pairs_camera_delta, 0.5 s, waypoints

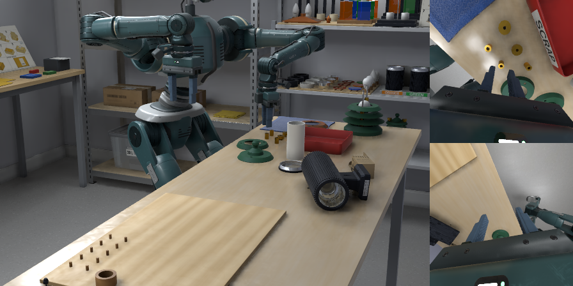R -92 -130 1683, 0 96 26, -81 -15 57, 61. L 191 -74 2140, 0 96 27, 29 26 -92, 28. Base. Camera 1311, -1 -96 -27

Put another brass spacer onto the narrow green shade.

R: position x=+0 y=+0 z=+0 | L: position x=+0 y=+38 z=+11 | base forward=+0 left=+0 turn_left=+0.0
